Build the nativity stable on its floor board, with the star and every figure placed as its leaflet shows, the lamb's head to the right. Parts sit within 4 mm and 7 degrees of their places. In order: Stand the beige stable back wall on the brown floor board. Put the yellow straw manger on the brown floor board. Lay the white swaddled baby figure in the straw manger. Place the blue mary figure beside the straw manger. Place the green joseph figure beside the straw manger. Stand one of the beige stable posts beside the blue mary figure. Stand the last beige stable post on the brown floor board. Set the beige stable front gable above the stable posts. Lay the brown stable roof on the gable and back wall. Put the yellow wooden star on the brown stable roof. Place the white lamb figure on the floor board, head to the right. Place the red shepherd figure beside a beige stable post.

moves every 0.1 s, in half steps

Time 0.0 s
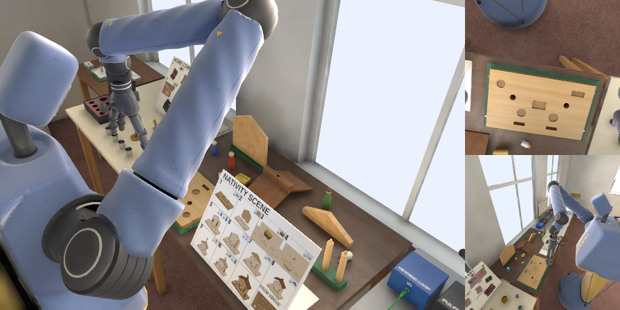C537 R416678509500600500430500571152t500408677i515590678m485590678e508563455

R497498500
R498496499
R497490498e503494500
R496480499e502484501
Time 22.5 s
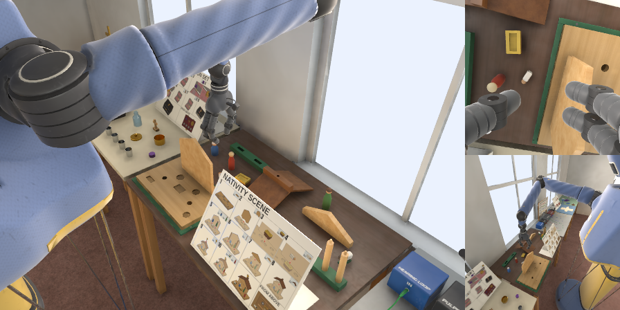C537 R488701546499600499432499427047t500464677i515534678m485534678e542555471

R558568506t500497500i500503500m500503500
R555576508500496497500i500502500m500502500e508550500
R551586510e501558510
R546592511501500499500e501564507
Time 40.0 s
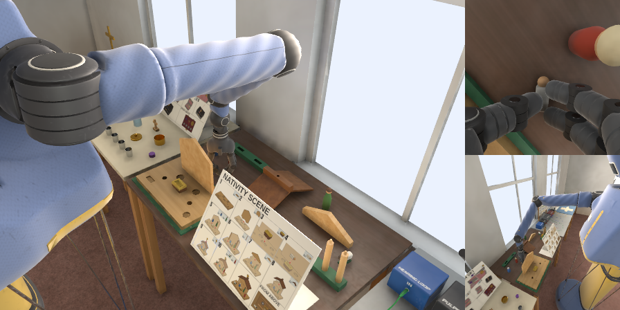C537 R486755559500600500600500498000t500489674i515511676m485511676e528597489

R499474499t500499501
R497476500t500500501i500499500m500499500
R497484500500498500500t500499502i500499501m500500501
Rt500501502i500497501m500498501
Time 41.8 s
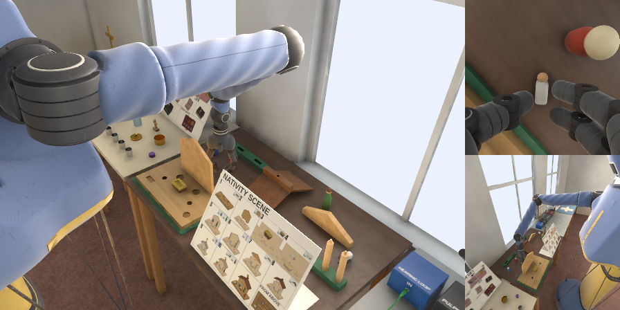C537 R486752559500600500600500496018t500479677i515519678m485519678e530594488

R499498499501502499500t500498500i500502500m500502500
Rt500493500i500508500m500508500
R499496499500502500500
hold
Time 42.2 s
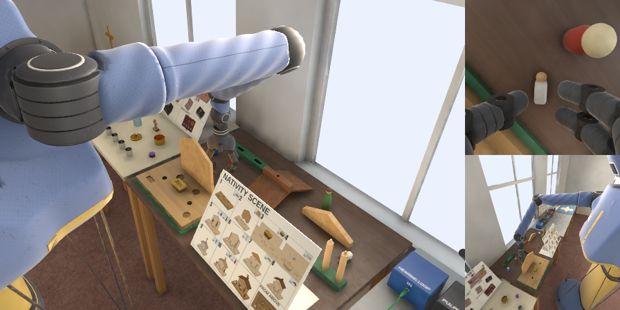C537 R486752559500600500600500494031t500473677i515526678m485526678e530594487

R497498500
hold
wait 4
R497498497
hold
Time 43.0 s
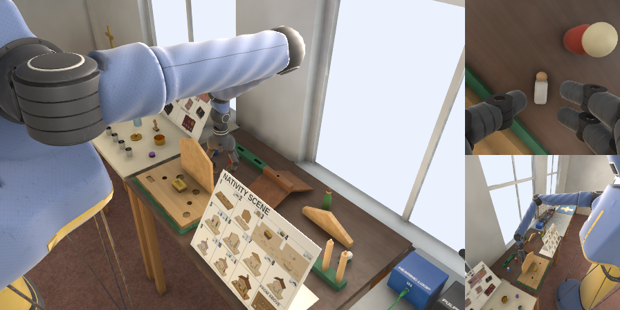C537 R486752559500600500600500495033t500472677i515527678m485527678e530594487

hold
hold
R499506501
R499516501499498499500
R499518499
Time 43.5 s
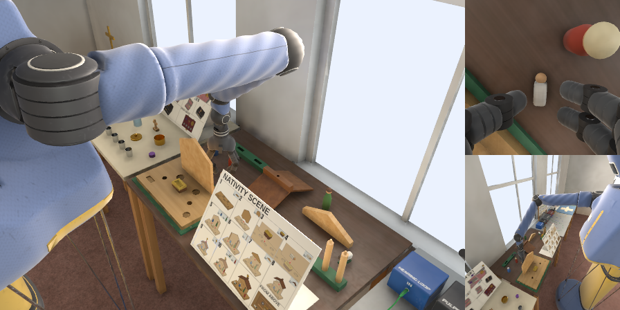C537 R486754559500600500600500495033t500472677i515527678m485527678e529596488

R499516499
R499514499
R497510500
R497504500
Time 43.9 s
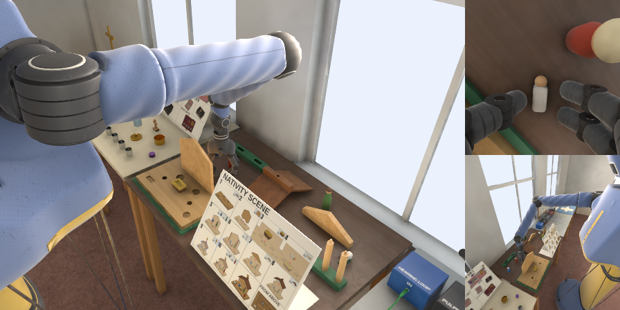C537 R486757559500600500600500495033t500472677i515527678m485527678e528598488

hold
Rt500504500i500496500m500496500
Rt500505500i500495500m500495500
Rt500505500m500495500
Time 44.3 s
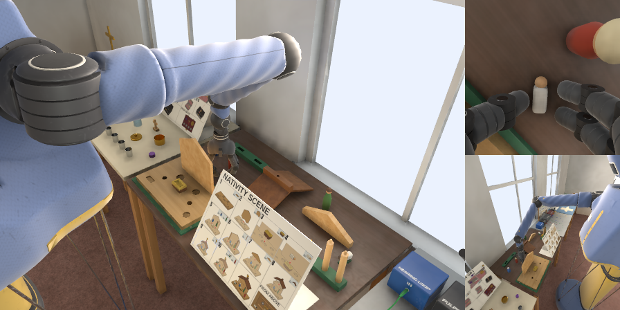C537 R486758559500600500600500495026t500475677i515524678m485524678e528598488

Rt500505500i500495500m500495500
Rt500505500i500495500m500495500
Rt500505500m500495500
Rt500505500i500495500m500495500
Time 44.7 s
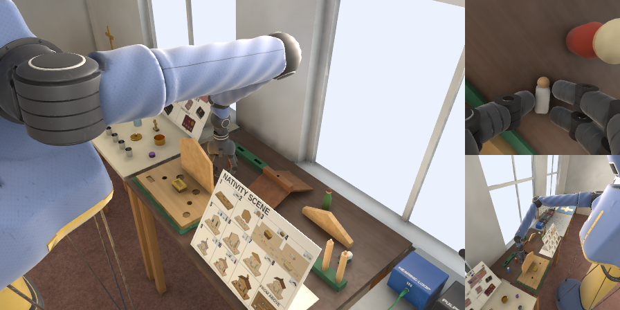C537 R486758559500600500600500495015t500481677i515519678m485518678e528598488

Rt500505500i500495500m500495500
Rt500501500i500495500m500495500
Rt500503499i500499499m500498499
Rt500506497i500497498m500496498
Rt500510495i500495497m500495497
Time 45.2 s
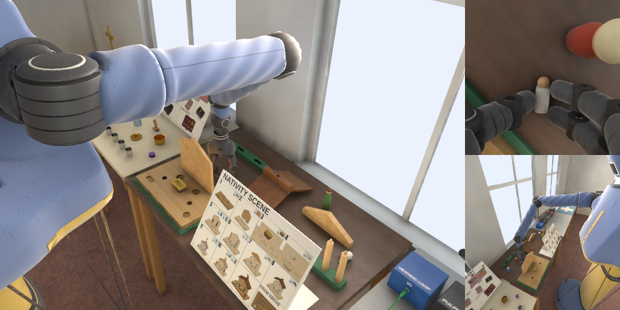C537 R486758559500600500600500495012t500482677i515517678m485516678e528598488

Rt500509496
R497486500t500509497i500494498m500494498
R497474500i500493498m500493498
R499470499t500508497
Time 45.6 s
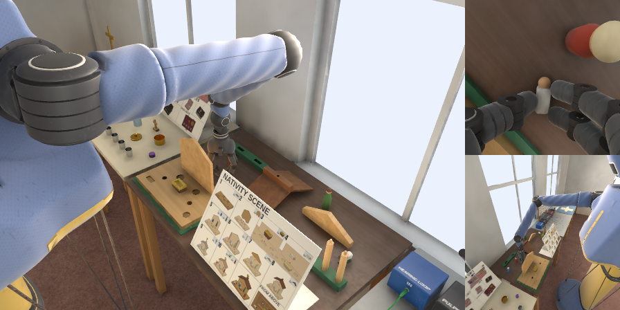C537 R486756559500600500600500495011t500484676i515517678m485517678e529597488

R497476497
R497486500
hold
hold
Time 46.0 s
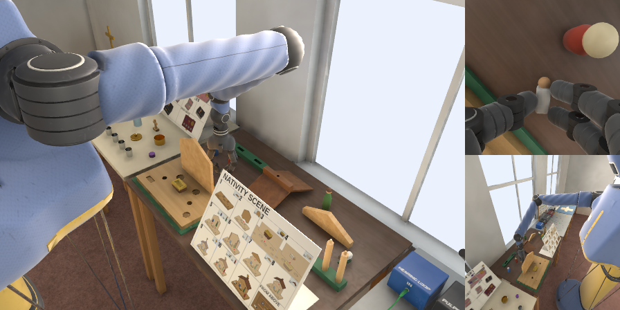C537 R486752559500600500600500495011t500484676i515517678m485516678e529595488

hold
R497508497
R497520497
R497524500
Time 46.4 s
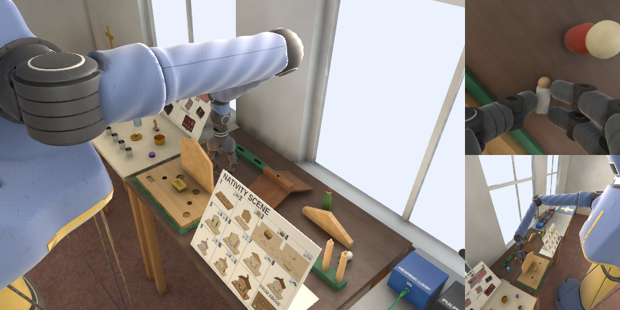C537 R486755559500600500600500495011t500484676i515517678m485516678e529596488

R499520501
R499510499
Rt500506498i500495498m500495498
Rt500502499i500498499m500498499
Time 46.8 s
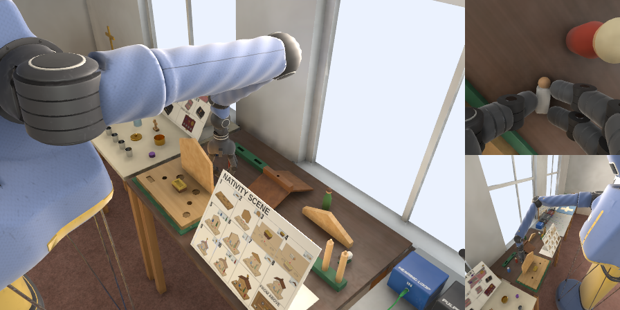C537 R486758559500600500600500495011t500483676i515517678m485516678e528598488

R497498500t500499500i500501500m500501500
Rt500498500i500502500m500502500
Rt500497500i500504500m500504500
Rt500497500
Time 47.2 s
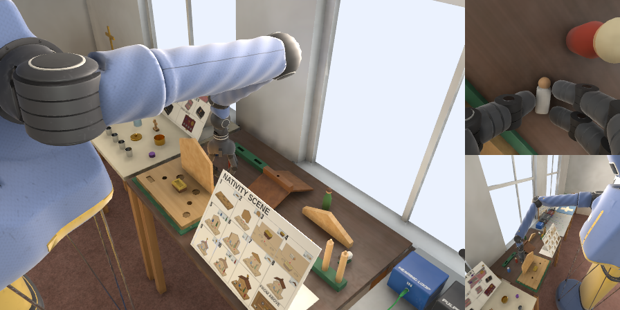C537 R486758559500600500600500495017t500481677i515520678m485519678e528598488

Rt500497500i500502500
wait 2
R499500499t500499500
R499504499t500504500i500496500m500496500
Rt500505500m500495500
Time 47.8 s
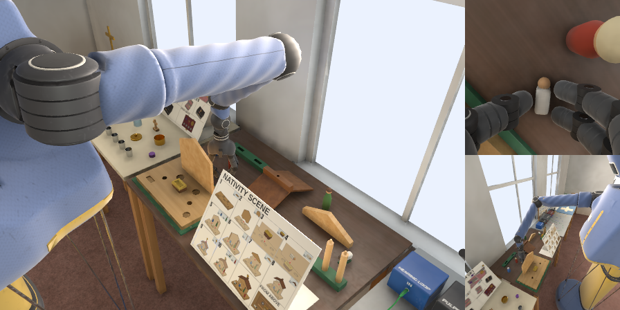C537 R486758559500600500600500495021t500478677i515521678m485521678e528599488

Rt500505500i500496500m500495500
Rt500505500i500495500m500495500
Rt500502499i500499499m500499499
Rt500505498i500497499m500496499
